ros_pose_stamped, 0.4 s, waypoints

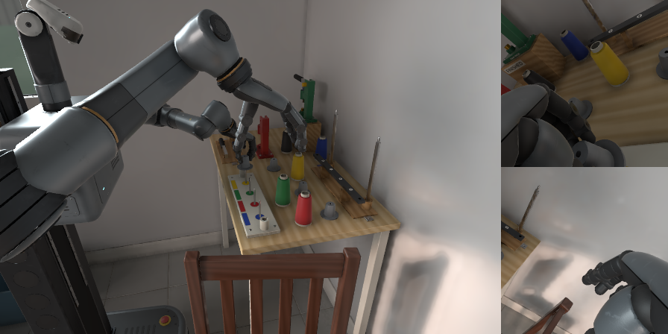R 514 -208 386, 1 1 -100, 100 0 1, 96, tips 17 -13 122, 29 106 123, 6 107 125, -18 107 121. L 516 261 122, 0 2 -100, -83 -56 -1, 23, tips 17 -25 123, 25 -65 124, 6 -65 125, -14 -43 56. Base. Camera 411 -766 628, 11 88 -47, 99 -13 -2
right_pose: {position: {x: 0.5140, y: -0.2080, z: 0.3856}, orientation: {x: 0.707, y: 0.707, z: 0.004, w: 0.000}}
right_gripper: {position: 0.0960}
right_thumb: {thumb_x: 0.0169, thumb_y: -0.0127, thumb_z: 0.1219}
right_index: {index_x: 0.0291, index_y: 0.1060, index_z: 0.1235}
right_middle: {middle_x: 0.0056, middle_y: 0.1070, middle_z: 0.1246}
right_ring: {ring_x: -0.0180, ring_y: 0.1068, ring_z: 0.1211}
left_pose: {position: {x: 0.5164, y: 0.2608, z: 0.1224}, orientation: {x: -0.883, y: 0.469, z: 0.004, w: 0.009}}
left_gripper: {position: 0.0231}
left_thumb: {thumb_x: 0.0171, thumb_y: -0.0253, thumb_z: 0.1234}
left_index: {index_x: 0.0251, index_y: -0.0646, index_z: 0.1242}
left_middle: {middle_x: 0.0056, middle_y: -0.0652, middle_z: 0.1248}
left_ring: {ring_x: -0.0136, ring_y: -0.0432, ring_z: 0.0559}
base: {forward: 0.0000, left: 0.0000, turn_left: 0.000}

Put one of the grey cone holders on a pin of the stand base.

right_pose: {position: {x: 0.5144, y: -0.2082, z: 0.3853}, orientation: {x: 0.707, y: 0.707, z: 0.004, w: 0.000}}
left_pose: {position: {x: 0.5190, y: 0.2609, z: 0.0965}, orientation: {x: -0.883, y: 0.468, z: 0.014, w: 0.028}}
left_gripper: {position: 0.0080}
left_thumb: {thumb_x: 0.0172, thumb_y: -0.0346, thumb_z: 0.1214}
left_index: {index_x: 0.0251, index_y: -0.0614, index_z: 0.1233}
left_middle: {middle_x: 0.0056, middle_y: -0.0580, middle_z: 0.1225}
left_ring: {ring_x: -0.0135, ring_y: -0.0432, ring_z: 0.0559}
